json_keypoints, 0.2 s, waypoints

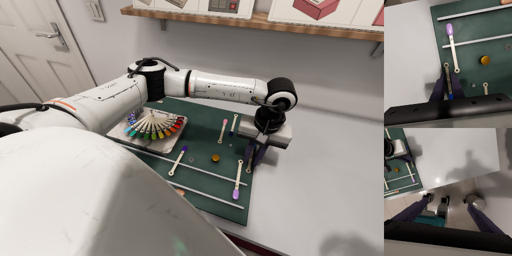R 326 -152 301, 0 0 -100, 0 -100 0, 128. L 487 128 21, 0 0 -100, -38 93 0, 18. Base. Camera 128 55 500, 50 48 -72, 69 -73 0
{"right": {"points": [325.5, -151.9, 421.0, 325.5, -77.8, 301.0, 325.5, -225.8, 300.9]}, "left": {"points": [487.0, 128.4, 141.1, 480.2, 145.7, 21.0, 494.6, 110.5, 21.2]}, "base": [0.0, 0.0, 0.000]}

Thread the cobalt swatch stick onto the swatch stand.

{"right": {"points": [325.7, -151.8, 420.9, 325.7, -77.8, 300.9, 325.7, -225.8, 300.9]}, "left": {"points": [486.8, 128.4, 140.1, 483.6, 137.3, 20.1, 491.2, 118.8, 20.1]}, "base": [0.0, 0.1, 0.000]}
